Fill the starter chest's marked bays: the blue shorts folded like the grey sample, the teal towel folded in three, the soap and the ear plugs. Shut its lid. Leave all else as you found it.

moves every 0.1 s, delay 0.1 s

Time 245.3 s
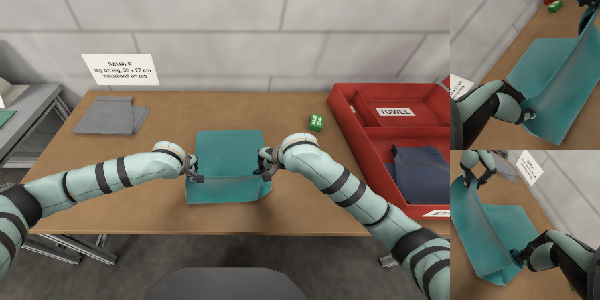C551 R534633340500600493470507595000t511542602i517537603m503546606e597607275 L478642339500599486484486402000t514470605i518457606m504463605e407590288 E500549

R501515516500517499500 L500516515497500500500
R500515516500517498500 L500515515497500500500
R500515516499517498500 L501515516496500500500
R501515516499517498500 L500515516496500500500i496528483
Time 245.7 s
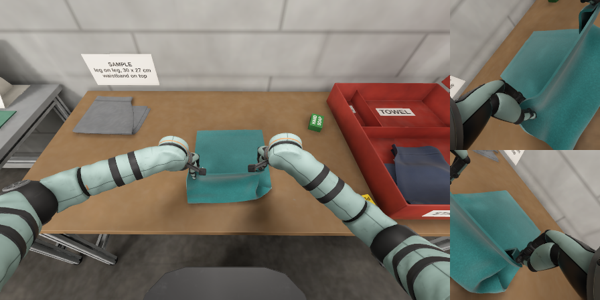C551 R535641347500600491496509599000t510543602i517537603m503546607e589609278 L478650346500598479484480403000t514470605i518457606m504463605e413591291 E500549

R501515516500516498500t508529479 L500515515496500500500
R500513514500515499500t507527480i498485490 L501513513497500500500
R500510511500513499500 L501510511498500500500
R501508508500509499500 L500507508499500500500
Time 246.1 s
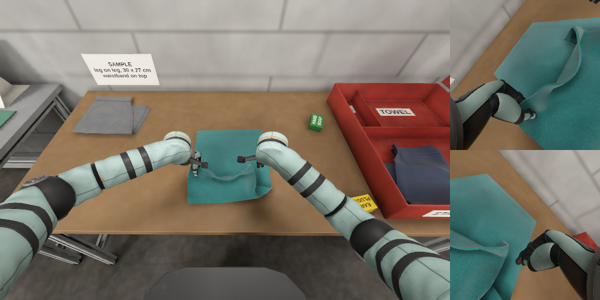C551 R535647354500599489519511598000t511545600i517534601m503544605e581610280 L478656352500597474484474405000t514470605i518457606m504463604e419592293 E500549

R501505505500506499500t507526481m501486492 L500504505499500500500
R500501502 L500501502
R500499500501501500500t506524484i499486492m501487493
Rt504518489i500490496m501489495
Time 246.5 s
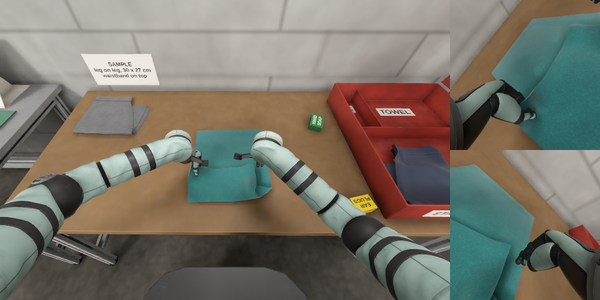C551 R535649355500599489524511596000t511545600i517534601m503544605e579610281 L478658353500596473484473405000t514470605i518457606m504463604e420592294 E500549

Rt502512493i501494498m500492496
Rt501505498i502499500m500494498
Rt502497502i504505502m499495498
Rt502495503i504507502m500495498 L501499500
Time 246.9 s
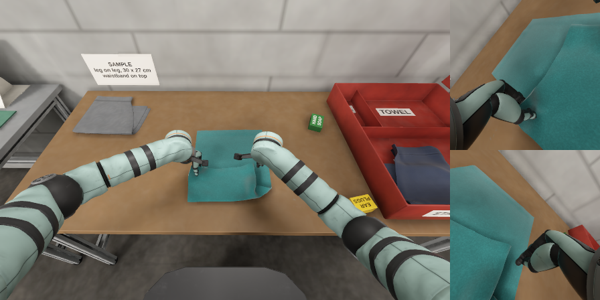C551 R535649355500599489525510596000t510542602i518536603m503545606e579610281 L478658353500596473484473405000t514470605i518457606m504463604e420592294 E500549

R501498500i502504501m500497499
Rt500498502 L501498499
Rt500498502i502503501
Rt500497501i502504501
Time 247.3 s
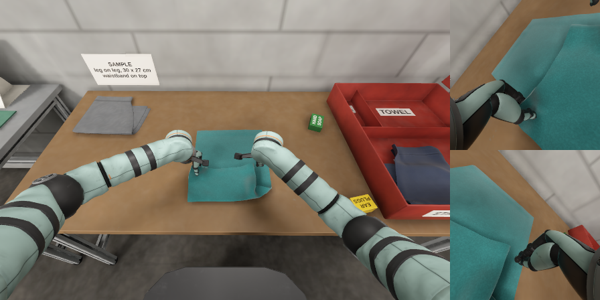C551 R535649356500599489525510596000t510541603i520538604m502545607e579610281 L479658354500596473484473405000t514470605i518457606m504463604e421592294 E500549

Rt500495501i501504501m500498499
Ri501504501m500498500
hold
Ri501503501
Rm500499499
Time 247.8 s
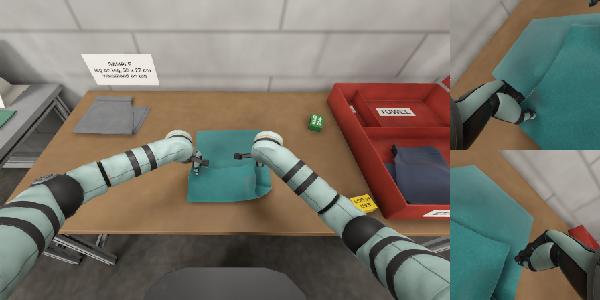C551 R535649356500599489524510596000t510540603i520539604m502544607e579610281 L479658354500596473484473405000t514470605i518457606m504463604e421592294 E500549

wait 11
Ri500502500
Ri501502500
R501497499t500494502i501504501m500501500 L500496497
R502495499500498500500t500485502i501513502m499510501 L500493494501500500500
R503493500501496500500t501477501i502521501m500518500 L501490491503500500500
R504492500502494500500t501479500i501520500m500517499 L500488488504500500500
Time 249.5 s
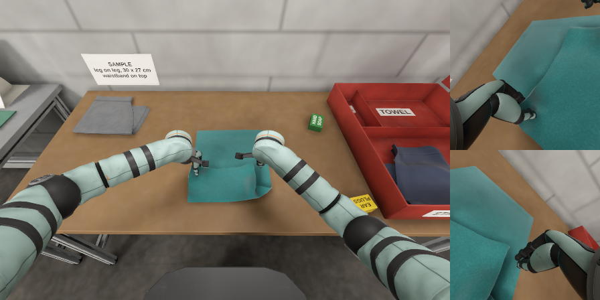C551 R536648356501599490522510597010t510528605i520548606m501553608e580610281 L479656352500597475484475404000t514470605i518457606m504463604e418592293 E500549

R505490500502493500500t501486499i500516499m501513498 L500486486504500500500
R505489500502493501500t501493500i499509500m501506499 L500484485504500500500
R506489500502492501500i498504500 L501483484504500500500
R506489501502492500500t501499500m501500500 L501484484504500500500
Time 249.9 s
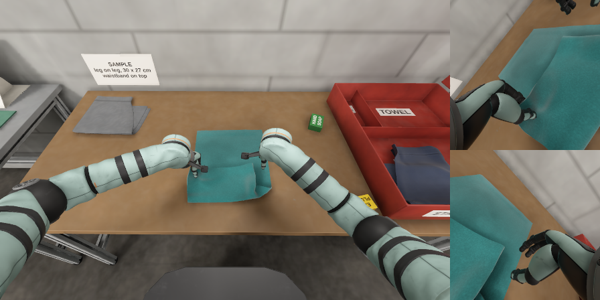C551 R538644356501600493510507599038t511514605i520564605m502565606e585608281 L479649346500598482484482403000t514470605i518457606m504463604e413591291 E500549

R506489501501493500500i498500500 L501484484505500500500
R505489501501493501500 L501483484505500500500e490496496
R506488500502492501500t501500500m500499499 L500484484504500500500
R506488500502492500500 L500484484504500500500
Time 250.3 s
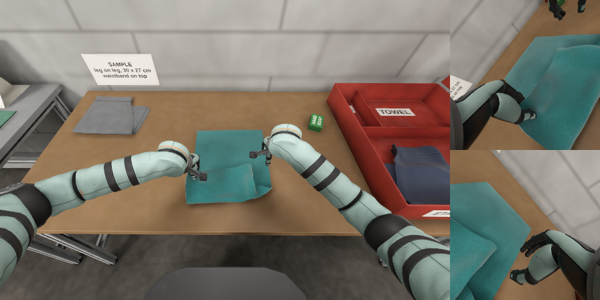C551 R541640357501600496499504600037t512514604i518564605m503564606e590606281 L479643339500599490484490402000t514470605i518457606m504463604e408591288 E500549

R506489500502492500500 L501484484504500500500
R506489501502492501500 L501483484505500500500
R505490501501493501500 L501484485505500500500
R505491500501495500500 L500487487503500500500
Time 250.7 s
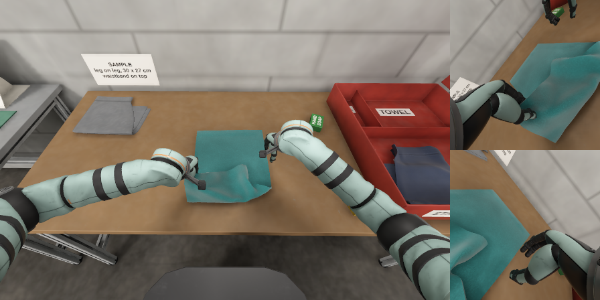C551 R543635358501600498487502599037t512514604i518564605m503564605e595604281 L480636333501600497484497401000t514470605i518457606m504463604e405591286 E500549

R503492500501496500500 L500490490502501500500
R503494500501496501500 L500492492502501501500
L500495495
L500497498501500500500
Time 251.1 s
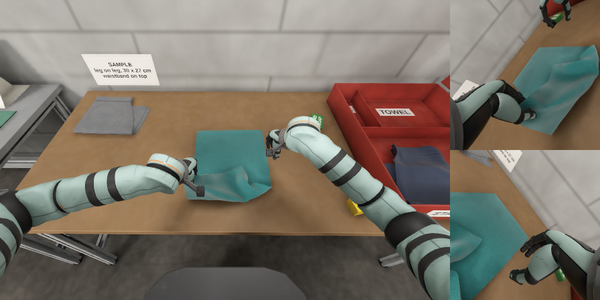C551 R544633359500600500482500598037t512514604i518564605m503564605e597602281 L480633330500600500483500401000t514470605i518457606m504463604e404591285 E500549

R500498499
L500499499
hold
hold
R494499498t501497500i500504500m500504500
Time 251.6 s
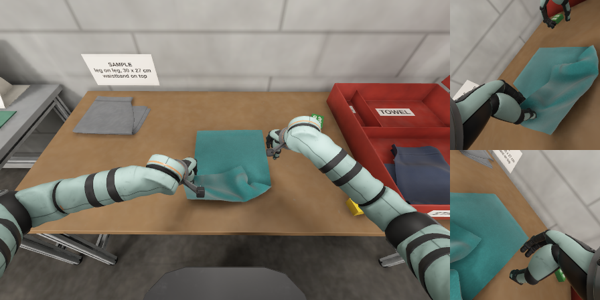C551 R544633359500600500482500598037t512514604i518564605m503564605e597602281 L480633330500600500483500401000t514470605i518457606m504463604e404591285 E500549

R488500496
R482502494500499500500
R478503494t500499500
R476506494500499500500
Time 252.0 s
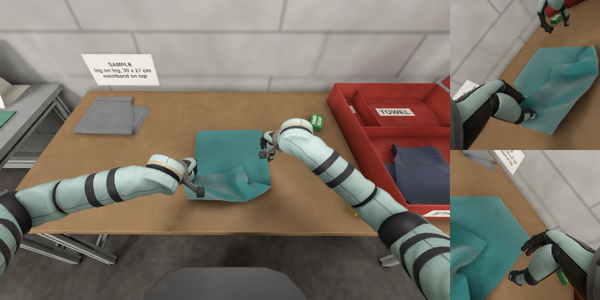C551 R537635357500600500481500598043t513511604i518567605m503568605e593604282 L480633330500600500483500401000t514470605i518457606m504463604e404591285 E500549

R476508494
R478510494501499500500
R480511495
R482512496500499500500
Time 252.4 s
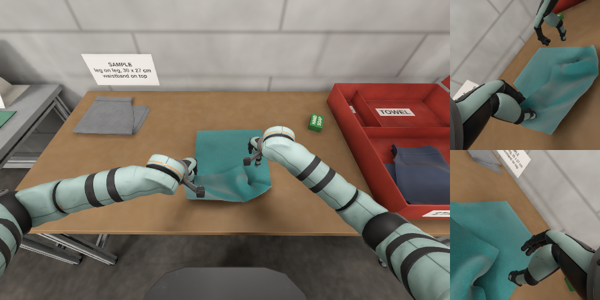C551 R527640355500600500480500598044t513511604i518567605m503568605e586607282 L480633330500600500483500401000t514470605i518457606m504463604e404591285 E500549

R484513497
R487515498500499500500e492501502
R489516498
R491516499
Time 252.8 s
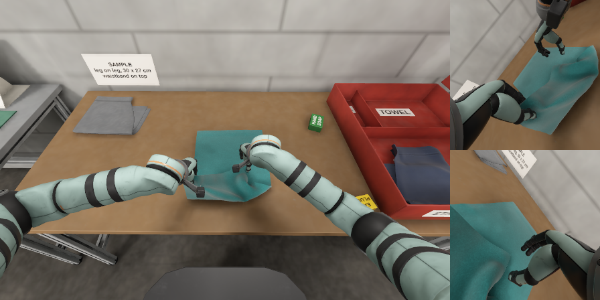C551 R522646354501600500478501598044t513511604i518567605m503568605e583608282 L480633330500600500483500401000t514470605i518457606m504463604e404591285 E500549

R494516499
R497512499
R498508499
R499504499
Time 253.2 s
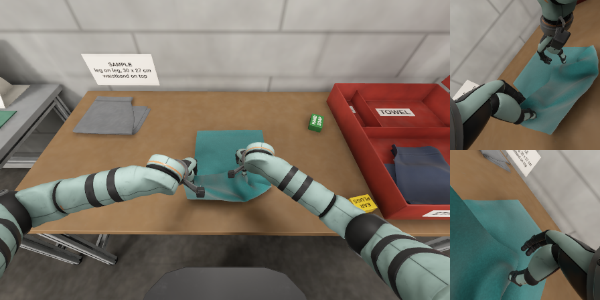C551 R519653354501600500478501598044t513511604i518567605m503568605e580609282 L480633330500600500483500401000t514470605i518457606m504463604e404591285 E500549

hold
hold
hold
R500504499
R499509498
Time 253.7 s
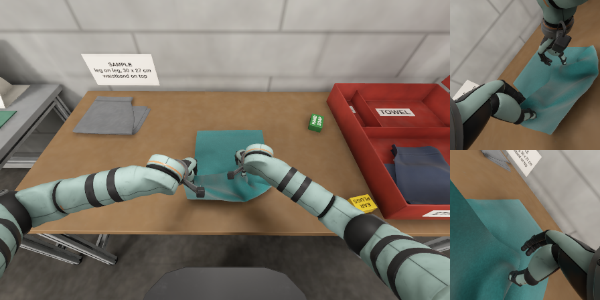C551 R519654354500600500478500598044t513511604i518567605m503568605e579609282 L480633330500600500483500401000t514470605i518457606m504463604e404591285 E500549

R498510498
R498510498
R498511498
R499510498
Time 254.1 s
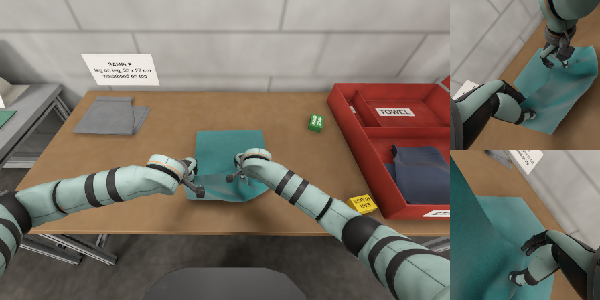C551 R518659354501600500478501598044t513511604i518567605m503568605e578610281 L480633330500600500483500401000t514470605i518457606m504463604e404591285 E500549

R500505499
R500500499
hold
hold
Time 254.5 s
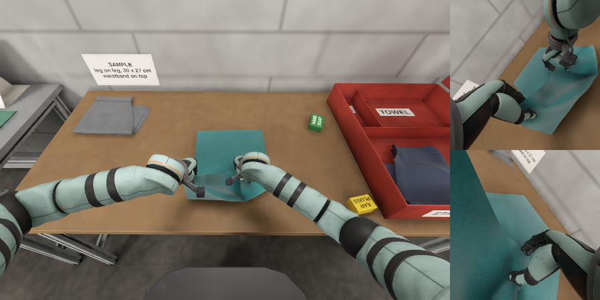C551 R517661354500600500478500598044t513511604i518567605m503568605e578611281 L480633330500600500483500401000t514470605i518457606m504463604e404591285 E500549

R500500499t500503500i500497500m501497500
Rt500505500i500495500m500495500
R500500499t500505500
Rt500505500i500495500m500495500
Rt500504500i500495500m500495500
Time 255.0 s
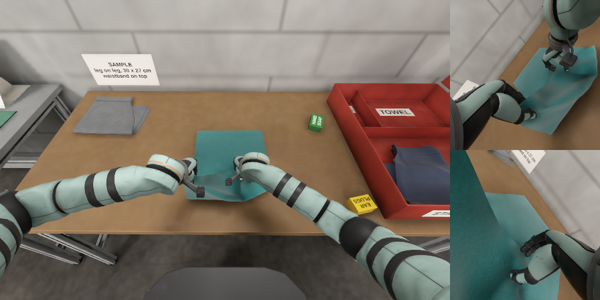C551 R517662354500600500478500598036t513515605i518564605m503564605e577611281 L480633330500600500483500401000t514470605i518457606m504463604e404591285 E500549

Rt500504500i500495500
Rt500505500i500495500m500495500
Rt500505500i500494500m500495500
Rt500505500i500494500m500495500
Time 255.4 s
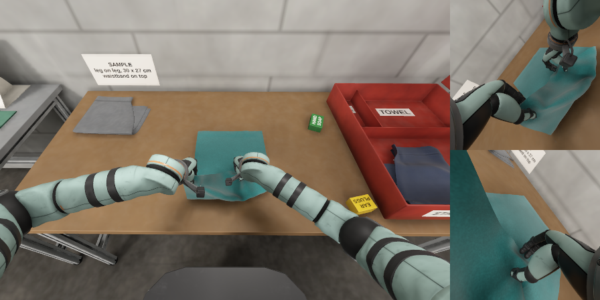C551 R517662354500600500478500598028t513518605i518558606m503559605e577611281 L480633330500600500483500401000t514470605i518457606m504463604e404591285 E500549

Rt500506500i500494500m500495500
Rt500506500i500493500m500495500
Rt500506499i500493499m500495500
Rt500507499i500492499m500495500
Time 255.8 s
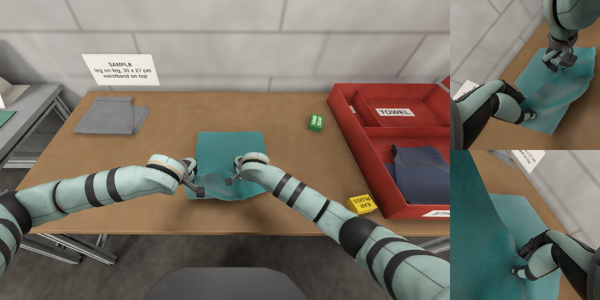C551 R517662354500600500478500598018t513522605i518552606m503553605e577611281 L480633330500600500483500401000t514470605i518457606m504463604e404591285 E500549

Ri500493500m500495500
Ri499494500m500494500
Rt499501500i499492499m500494500
Ri500491498m500492499
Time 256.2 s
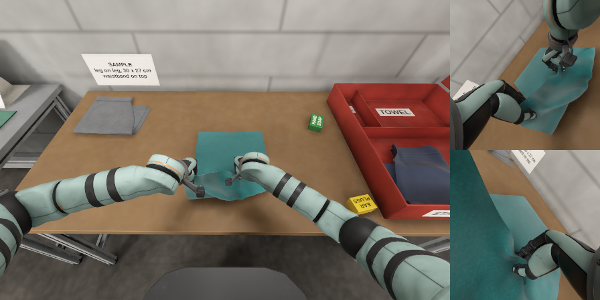C551 R517662354500600500478500598012t513524605i518548607m503550607e577611281 L480633330500600500483500401000t514470605i518457606m504463604e404591285 E500549

Rt500503499i500492498m501496498
Rt501520494i498486495m501492496
Rt503536485i497478489m501488493
Rt506545476i497472483m501484491
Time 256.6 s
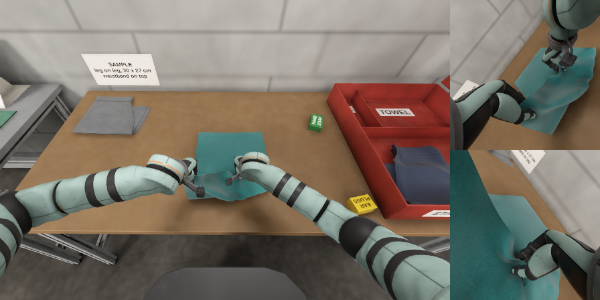C551 R517662354500600500478500598011t513522605i518543606m503547606e577611281 L480633330500600500483500401000t514470605i518457606m504463604e404591285 E500549

Rt506543476
hold
Rt505541476i497473483m501488493
Rm501487493
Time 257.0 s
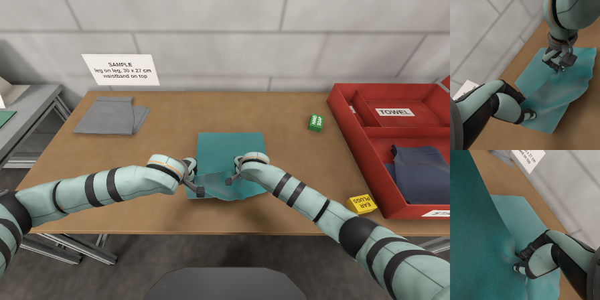C551 R517661354500600500478500598003t513526605i518541605m504542605e577611281 L480633330500600500483500401000t514470605i518457606m504463604e404591285 E500549

Rt505542476
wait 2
R501499499i496472482m501486492
R502498499
R502496499
R502493499
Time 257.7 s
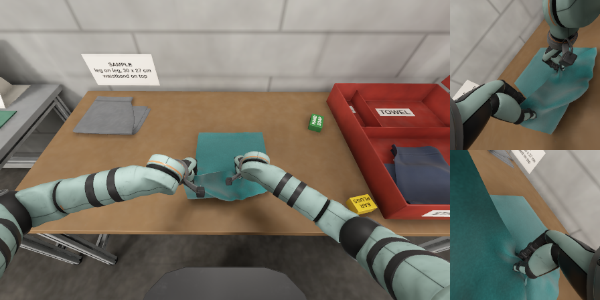C551 R518661354501600500478501598003t513526605i518541605m503542605e578610281 L480633330500600500483500401000t514470605i518457606m504463604e404591285 E500549

R502490498
R502489498
R501489498
R501489498
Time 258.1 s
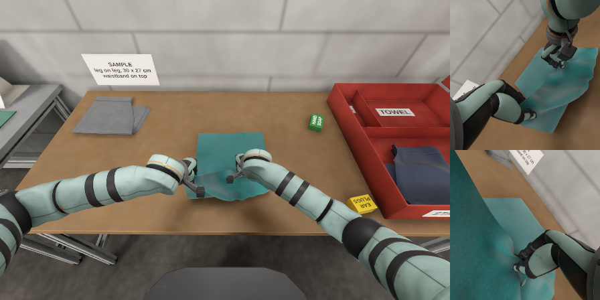C551 R518657353500600500478500598003t513526605i518541605m503542605e579610281 L480633330500600500483500401000t514470605i518457606m504463604e404591285 E500549

R501490498
R501492499
R501493499
R501494499
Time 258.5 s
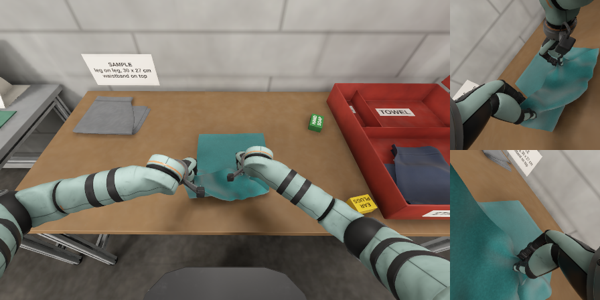C551 R518654353500600500478500598003t513526605i518541605m503542605e579610281 L480633330500600500483500401000t514470605i518457606m504463604e404591285 E500549

R501496499
hold
hold
hold
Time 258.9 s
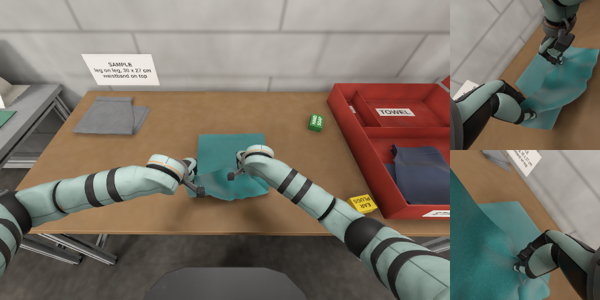C551 R519653353500600500478500598003t513526605i518541605m503542605e580610281 L480633330500600500483500401000t514470605i518457606m504463604e404591285 E500549

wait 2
R500504498e501499502
R499510497
R499511498
R498511498
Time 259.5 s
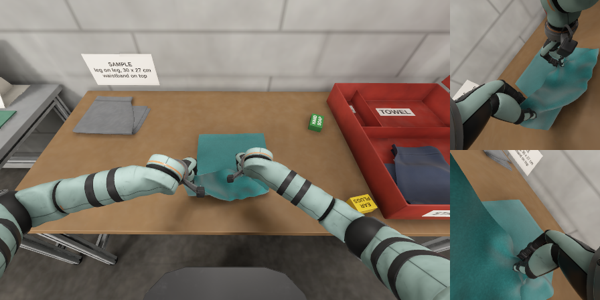C551 R518657352500600500478500598003t513526605i518541605m503542605e580610280 L480633330500600500483500401000t514470605i518457606m504463604e404591285 E500549

R498512497
R498511497
R499506498
hold
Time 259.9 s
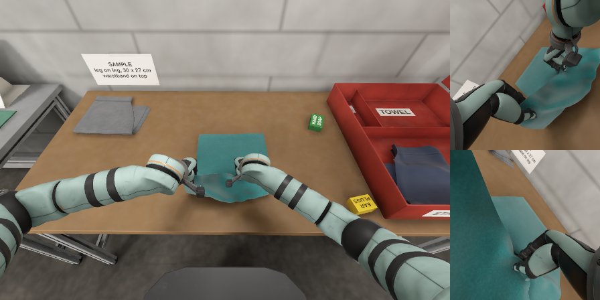C551 R517661352500600500478500598003t513526605i518541605m503542605e578611280 L480633330500600500483500401000t514470605i518457606m504463604e404591285 E500549

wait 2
R501501498
R501501496t504536482i497479488m501492495
R501501495t501514495i499500498m500508500
R502501496t500491500i500522501m500521501
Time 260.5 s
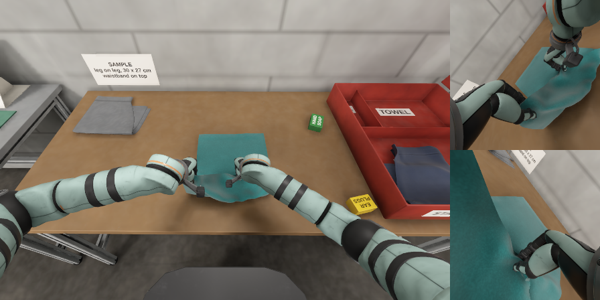C551 R518661351500600500478500598003t513527605i518542606m504543605e579611279 L480633330500600500483500401000t514470605i518457606m504463604e404591285 E500549

R502501496t499484500i500523500m499519500
R501500496t500480500i500523498m499520500
R501499496t500482499i499517497m499516499
R501499496t500487499i499512497m499513499
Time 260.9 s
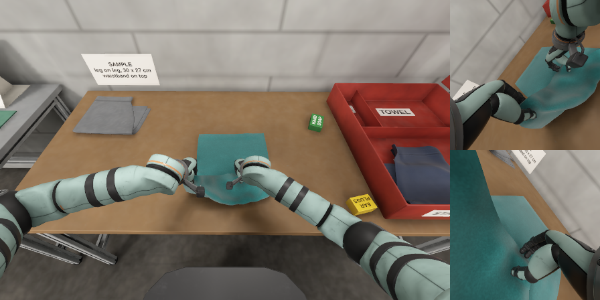C551 R518661350500600500478500598040t513513604i518566605m503565605e579612278 L480633330500600500483500401000t514470605i518457606m504463604e404591285 E500549

R501499496i499507498
R501499496t500499500i500499501m500504500
R501499496t501517499i500487501m501494500
R501499496t502533494i500476499m501487499
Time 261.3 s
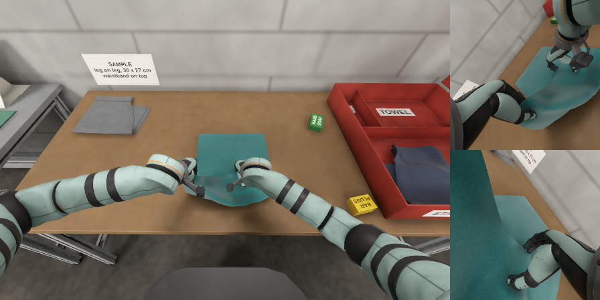C551 R518662349500600500478500598055t513507604i517574604m503574604e580612277 L480633330500600500483500401000t514470605i518457606m504463604e404591285 E500549

R501499496t504542487i500471495m501483498
R502499496t503529489m500486498
Rt501511496i500489497m500490499
R501499497t500502501i500493499m500495501
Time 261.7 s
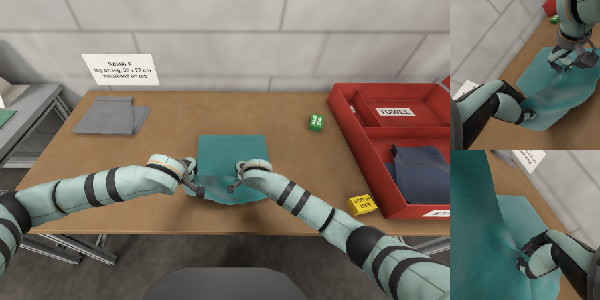C551 R519662348500600500478500598007t515537599i517554603m504559603e581613276 L480633330500600500483500401000t514470605i518457606m504463604e404591285 E500549

Rt499497503i500496500m500499502
Rt499495503i500497500
Ri500497500m500499500
Rt499496501i500499500m500499500
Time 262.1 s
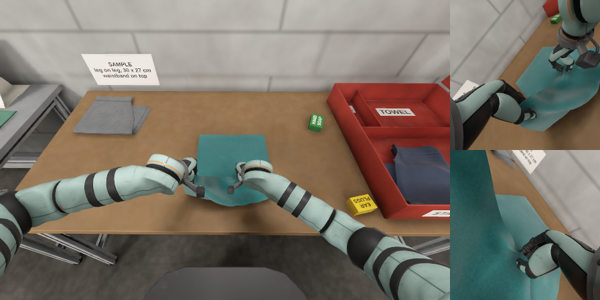C551 R519661347500600500478500598009t514533602i517553604m504556605e581613276 L480633330500600500483500401000t514470605i518457606m504463604e404591285 E500549

Rt499496501
R500499499t499496502i500501501
R501499498t499496502m500500501
R501498497
R501498497
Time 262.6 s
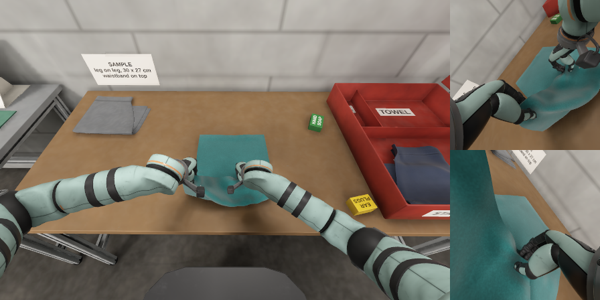C551 R519661347500600500478500598014t513528604i517553605m504556605e581613276 L480633330500600500483500401000t514470605i518457606m504463604e404591285 E500549

R501498497i500499500m500499500
R501498497
R500498497
R500498497m500499500
